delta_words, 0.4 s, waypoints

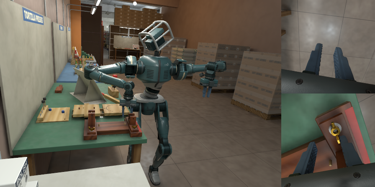R -52 511 1158, 0 100 -1, 100 0 5, 44. L 497 345 1229, -1 100 1, 98 1 18, 23. Base. Camera 1387, 2 29 96, 100 -8 0

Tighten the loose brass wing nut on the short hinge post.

R left 2 near 2 tipaway 0 L right 0 tipaway 0 B500500500
